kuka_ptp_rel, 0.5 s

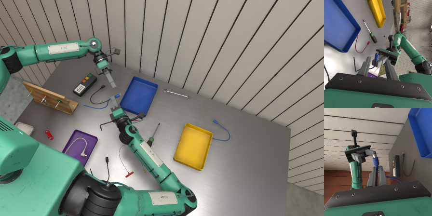R joints 29 45 -60 125 -14 -21 -44, 528 -39 1022, 67 74 -7, 14 -22 -96, 5. L joints 74 26 -80 77 -42 75 -11, 581 -16 1057, -49 -75 -45, -49 -20 85, 40. Torso joints 703. Base. Camera 54 -354 2016, 47 7 -88, 38 -92 13

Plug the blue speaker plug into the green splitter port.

R: GRIP(0.0)
L: PTP_REL {A1 -1.51, A2 -0.98, A3 -0.46, A4 0.95, A5 -0.66, A6 -0.98, A7 -0.90}
L: GRIP(25.7)
